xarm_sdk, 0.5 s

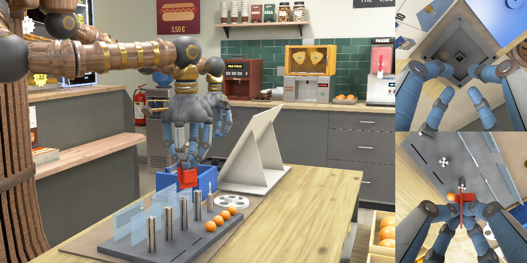R 704 -375 211, 1 0 -100, 17 99 0, 4, tips 0 -12 178, 12 1 178, 1 12 178, -12 -1 178. L 698 332 154, -1 0 -100, -24 -97 0, 40, tips 0 30 179, 30 0 179, 0 -30 179, -30 0 179. Base. Camera 890 -1460 493, -14 97 -18, 99 14 -1
right.set_servo_cartesian([704.1, -374.6, 211.2, 180.0, 0.7, 170.2])
right.set_gripper_position(18)
right.move_thumb(0.0, -11.9, 177.9)
right.move_index(12.2, 0.5, 178.4)
right.move_middle(0.9, 11.8, 178.2)
right.move_ring(-11.5, -0.6, 177.8)
left.set_servo_cartesian([698.0, 332.3, 154.4, 179.7, 0.4, -14.2])
left.set_gripper_position(176)
left.move_thumb(0.0, 30.0, 178.9)
left.move_index(30.0, 0.0, 178.7)
left.move_middle(0.0, -30.0, 178.7)
left.move_ring(-30.0, 0.0, 178.7)
base.move(0.0, 0.0, 0.0)

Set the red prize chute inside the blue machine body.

right.set_servo_cartesian([662.8, -282.0, 211.0, 180.0, 0.0, 127.9])
right.set_gripper_position(0)
right.move_thumb(0.0, 4.1, 167.8)
right.move_index(-12.8, -2.4, 161.4)
right.move_middle(-1.1, -12.2, 162.2)
right.move_ring(11.5, 1.3, 161.9)
left.set_servo_cartesian([700.4, 335.5, 67.6, 179.8, 0.0, -14.2])
left.set_gripper_position(177)
left.move_thumb(0.0, 30.0, 179.2)
left.move_index(30.3, 0.0, 178.8)
left.move_middle(0.0, -30.3, 178.9)
left.move_ring(-30.3, 0.0, 178.8)
base.move(0.2, 0.0, 0.0)
